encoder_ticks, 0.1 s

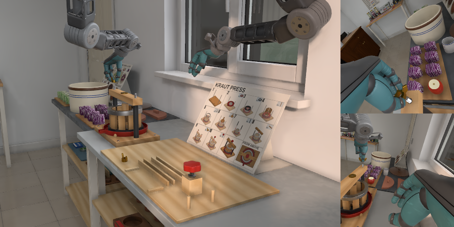R joints 0 41 -39 113 41 -32 17, 399 -67 312, -3 45 -89, 87 45 20, 20, tips 15 29 124, 23 64 125, 6 64 126, -10 40 66. L joints 15 13 -15 80 -21 -86 83, 545 342 256, 0 1 -100, -35 -94 0, 13, tips 15 -33 124, 24 -62 126, 7 -61 124, -10 -43 56. Torso joints 761. Base. Camera -1045 -233 466, 96 18 -22, 18 -98 0
2042,2514,1601,3339,2509,1683,2246,20,15,29,124,23,64,125,6,64,126,-10,40,66,2215,2199,1873,2955,1813,1069,2989,13,15,-33,124,24,-62,126,7,-61,124,-10,-43,56,761,0,0,2048

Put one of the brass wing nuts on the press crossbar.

2043,2514,1601,3338,2510,1684,2246,20,15,29,124,24,63,125,6,65,126,-10,40,66,2218,2202,1869,2949,1816,1073,2996,0,16,-44,121,23,-54,124,7,-58,124,-10,-43,56,761,0,0,2048
